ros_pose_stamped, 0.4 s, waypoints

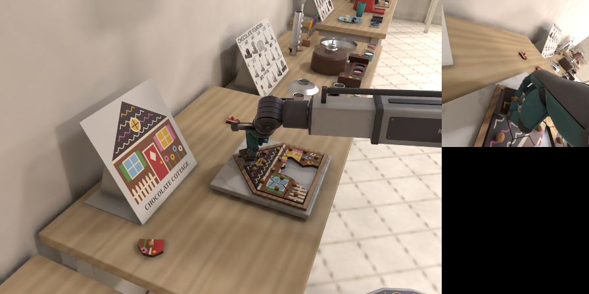R 655 269 50, 0 4 -100, 76 -65 -2, 0, tips 18 36 104, 19 58 104, 7 32 70, -8 28 65, -17 31 57. Base. Camera 29 1027 721, 59 -59 -55, -69 -72 4
pose: {position: {x: 0.6549, y: 0.2688, z: 0.0503}, orientation: {x: -0.907, y: -0.421, z: -0.010, w: 0.017}}
gripper: {position: 0.0000}
thumb: {thumb_x: 0.0180, thumb_y: 0.0360, thumb_z: 0.1040}
index: {index_x: 0.0193, index_y: 0.0583, index_z: 0.1038}
middle: {middle_x: 0.0067, middle_y: 0.0319, middle_z: 0.0699}
ring: {ring_x: -0.0077, ring_y: 0.0281, ring_z: 0.0647}
little: {little_x: -0.0169, little_y: 0.0309, little_z: 0.0568}
base: {forward: 0.0000, left: 0.0000, turn_left: 0.000}

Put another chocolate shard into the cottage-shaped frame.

pose: {position: {x: 0.6569, y: 0.2675, z: 0.0447}, orientation: {x: -0.912, y: -0.410, z: -0.008, w: 0.013}}
gripper: {position: 0.0005}
thumb: {thumb_x: 0.0181, thumb_y: 0.0399, thumb_z: 0.1011}
index: {index_x: 0.0203, index_y: 0.0523, index_z: 0.1005}
middle: {middle_x: 0.0067, middle_y: 0.0319, middle_z: 0.0697}
ring: {ring_x: -0.0079, ring_y: 0.0280, ring_z: 0.0643}
little: {little_x: -0.0162, little_y: 0.0306, little_z: 0.0575}
base: {forward: -0.0001, left: 0.0000, turn_left: 0.000}
